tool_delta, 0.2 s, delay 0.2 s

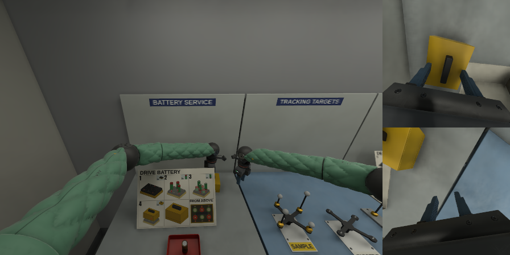R 314 682 685, 0 100 0, 76 0 65, 40. L 128 690 741, -1 100 0, -8 0 -100, 70. Base. Camera 788, 0 41 91, 100 0 0

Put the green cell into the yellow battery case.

R500500500500500500500 L499500437500500500500 B500500500
